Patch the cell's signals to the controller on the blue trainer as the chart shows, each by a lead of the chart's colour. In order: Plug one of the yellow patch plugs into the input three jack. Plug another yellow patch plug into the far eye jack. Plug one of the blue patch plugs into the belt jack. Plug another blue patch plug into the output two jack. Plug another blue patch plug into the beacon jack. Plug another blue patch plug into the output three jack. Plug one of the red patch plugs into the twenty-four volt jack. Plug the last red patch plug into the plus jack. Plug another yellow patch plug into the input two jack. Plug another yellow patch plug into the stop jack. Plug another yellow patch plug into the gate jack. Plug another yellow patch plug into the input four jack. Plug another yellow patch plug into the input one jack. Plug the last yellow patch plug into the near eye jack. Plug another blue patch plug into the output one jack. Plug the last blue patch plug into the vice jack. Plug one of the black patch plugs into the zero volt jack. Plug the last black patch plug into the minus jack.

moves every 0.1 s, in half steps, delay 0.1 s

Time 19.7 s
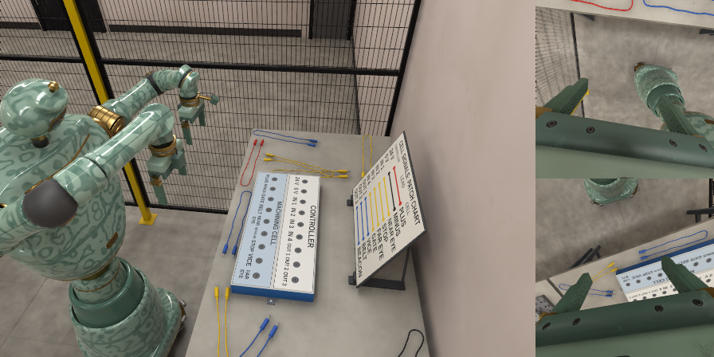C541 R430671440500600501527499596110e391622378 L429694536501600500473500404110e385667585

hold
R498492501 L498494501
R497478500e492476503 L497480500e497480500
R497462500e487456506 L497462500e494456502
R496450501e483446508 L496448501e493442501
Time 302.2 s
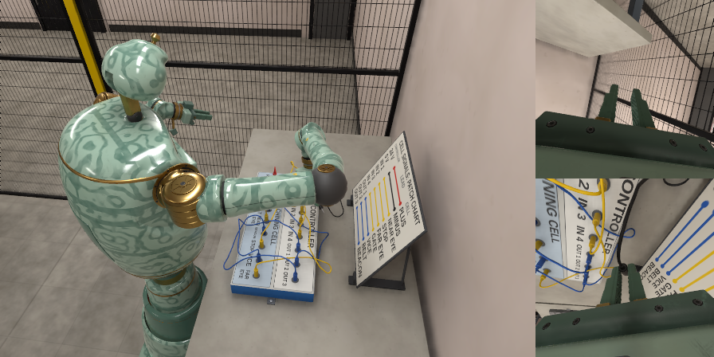C541 R532709463514595472589500545011e528643407 L433706587581541542454499589022e325693532

R434490591556496525500
R436490589557498526500
R436492587557502526500
R438492585555506528500
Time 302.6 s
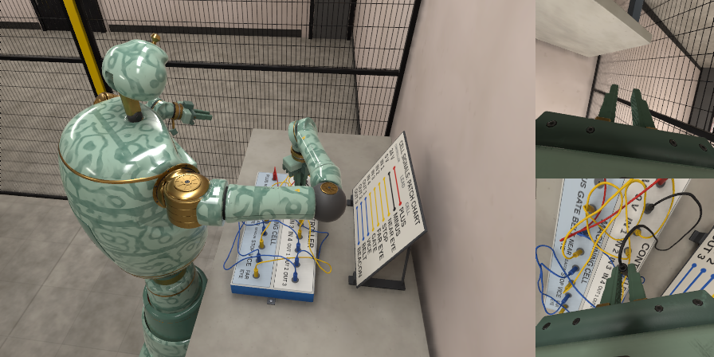C541 R518707482497599511587497548011e528653403 L433706587581541542454499589022e325693532

R438496585554510529500
R436510584554512529500
R441530577550512527500
R458562559537510521500
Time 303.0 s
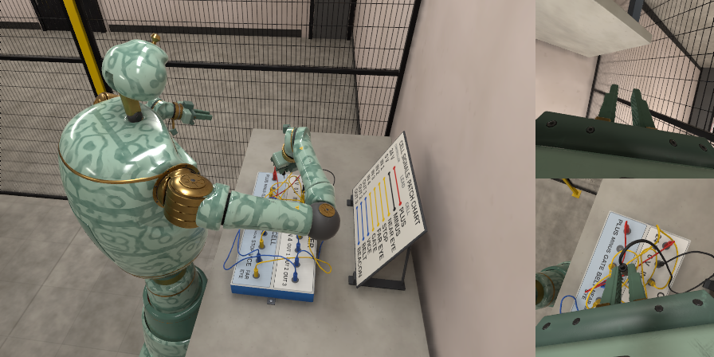C541 R505707500480586548591498542011e525668402 L433706587581541542454499589022e325693532

R473588540524508514500
R483590521512504506500
R491574507506502501500
R498542501
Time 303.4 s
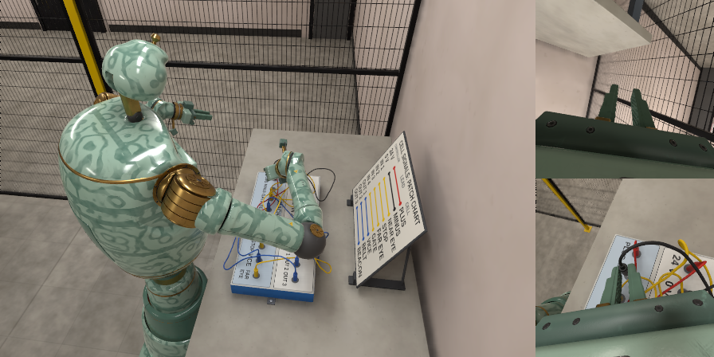C541 R498725510475572564593500537011e517687402 L433706587581541542454499589022e325693532

hold
hold
R499500498
R499502498
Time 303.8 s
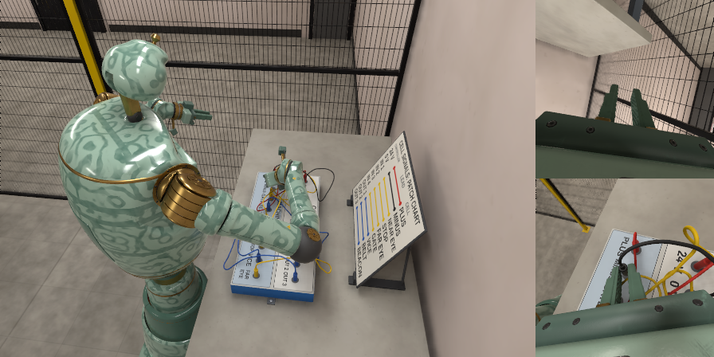C541 R499728510475572565593500536011e516687402 L433706587581541542454499589022e325693532

R498510501
R497516502501500502500
R497516502
R498512501
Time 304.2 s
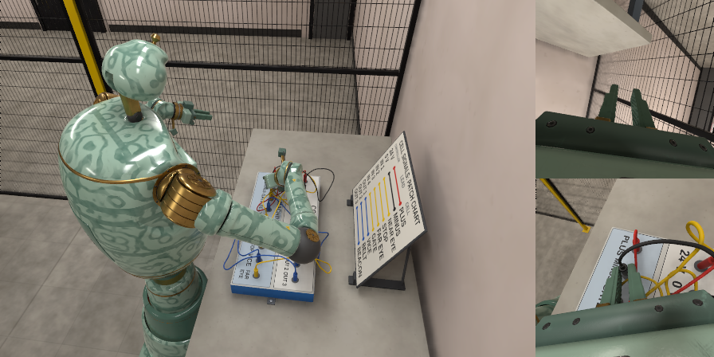C541 R498731510475572565593500536011e516688402 L433706587581541542454499589022e325693532

R500510500
R500510500
R499512498
R499510498
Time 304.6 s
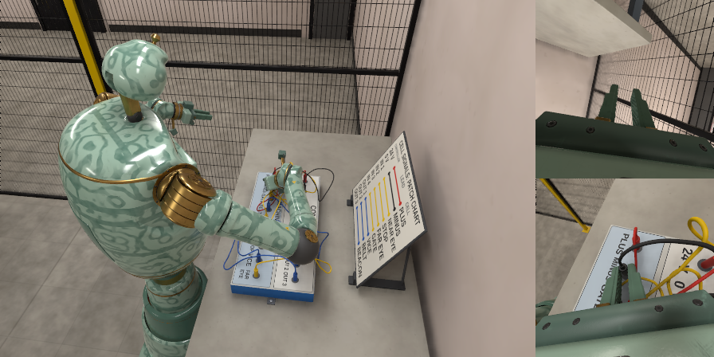C541 R498733510475572565593500536011e515690402 L433706587581541542454499589022e325693532

R500508500
R500506500
hold
hold
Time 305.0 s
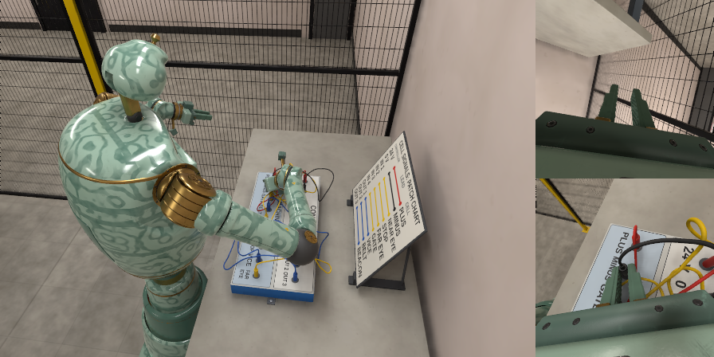C541 R498734510475571565593500536011e515690402 L433706587581541542454499589022e325693532

R499510498
R499516498497500500500
hold
hold
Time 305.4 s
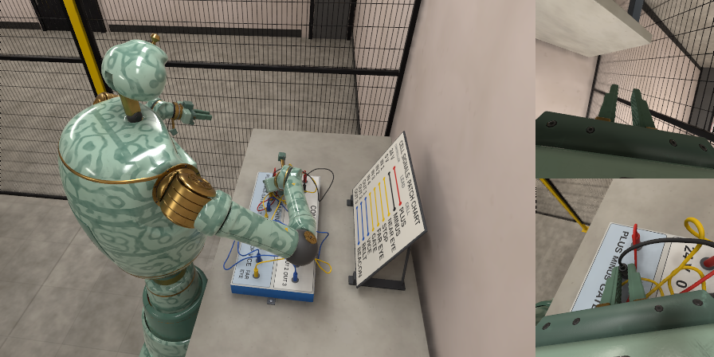C541 R498735510475571565593500536011e514690402 L433706587581541542454499589022e325693532

hold
R499518498496500498500
R500522497
R500522497
R500514497496500501500
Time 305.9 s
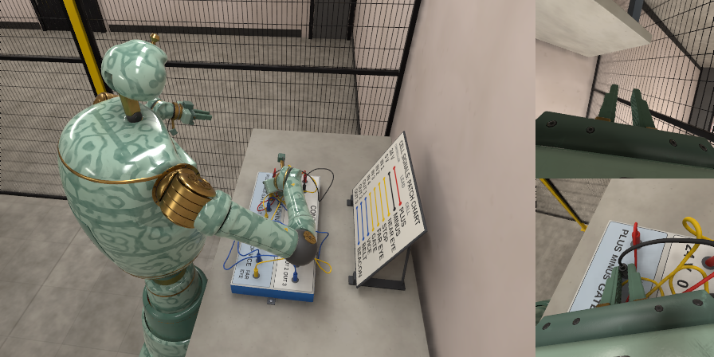C541 R498736510475572565593499536011e514691402 L432706587581541542454499589022e325693532

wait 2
R500508497497500500500
R499504498498500501500
R499500498
R499496498
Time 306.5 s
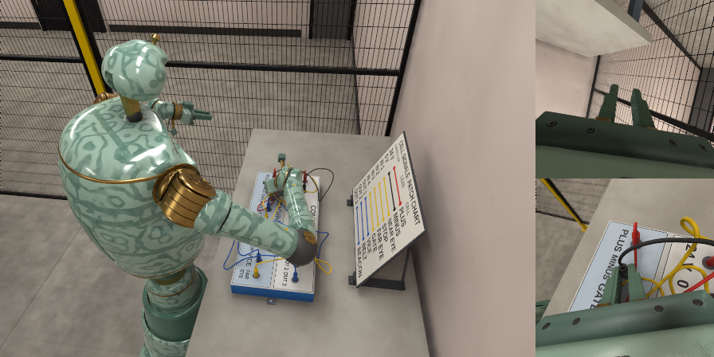C541 R498736510475572565593500536011e514691402 L433706587581541542454499589022e325693532

R499496498500500500500
hold
hold
R499498498
R499500498500500500510
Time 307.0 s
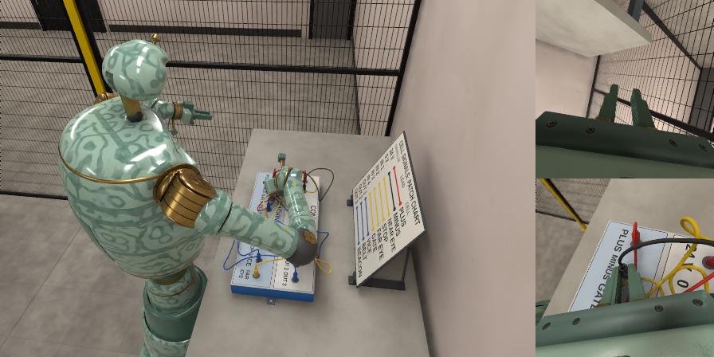C541 R498736510475572565593500536011e514691402 L433706587581541542454499589022e325693532

hold
R502496496
R508472481
R514442466
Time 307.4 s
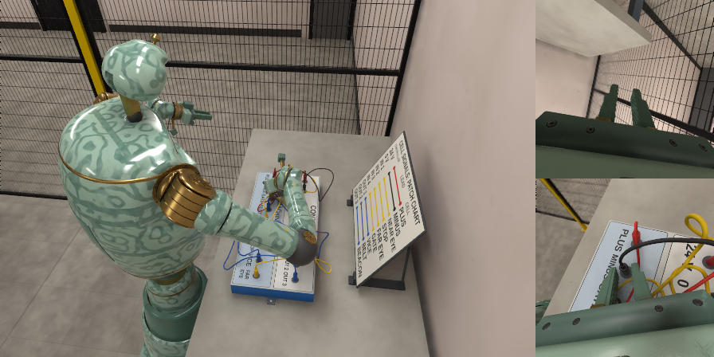C541 R498736510475572565593500536021e514691402 L433706587581541542454499589022e325693532

R511410468
R506390482
R503382485
R498382478
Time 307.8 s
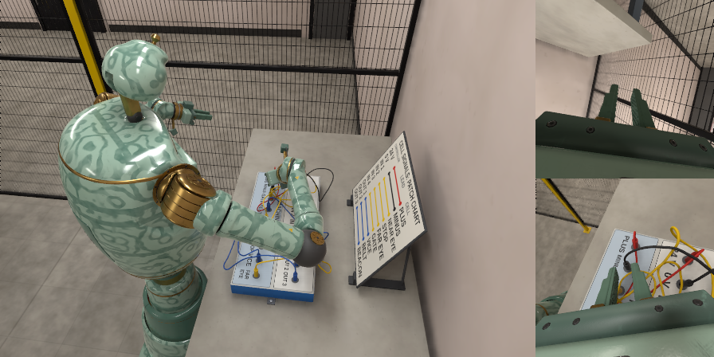C541 R500718504475572565593500536021e519683396 L433706587581541542454499589022e325693532

R477390477498496504500
R451402483499494506538
R420438502
R397472525498498501500
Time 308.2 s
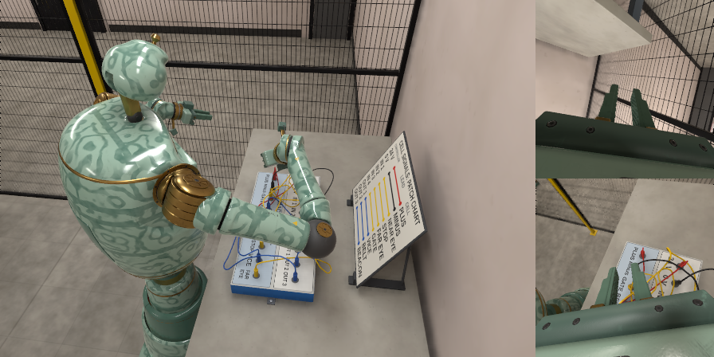C541 R495695500472571564593502538023e523673395 L433706587581541542454499589022e325693532

R389484540
R397482544502502499500
R417472537503504498500
R441464526503504498500
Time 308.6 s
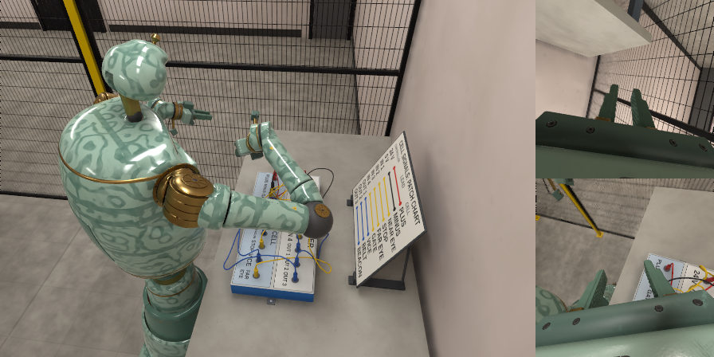C541 R471690508473571565593502537059e522672416 L433706587581541542454499589022e325693532

R469474512
R490488503500502500500
R500498500
hold
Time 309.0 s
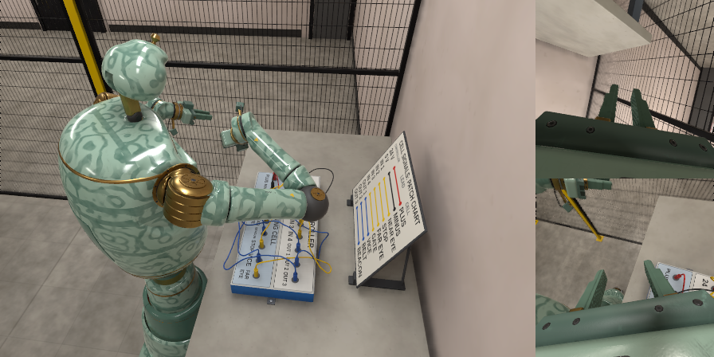C541 R465685511475571566594501535059e522670421 L433706587581541542454499589022e325693532

hold
hold
hold
hold
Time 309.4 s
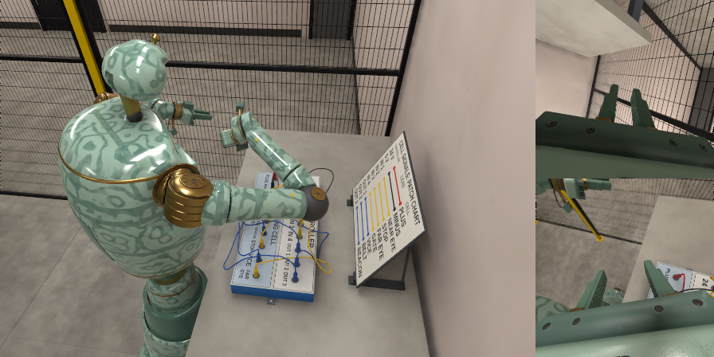C541 R465685511475571566594501535059e522670421 L433706587581541542454499589022e325693532

hold
hold
hold
hold
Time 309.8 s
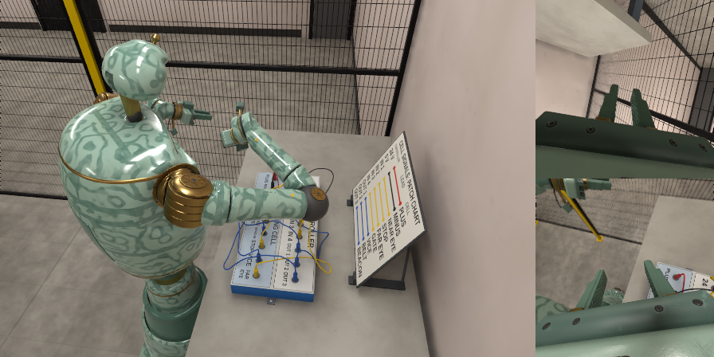C541 R466685511475571566594501535059e522670421 L433706587581541542454499589022e325693532

done
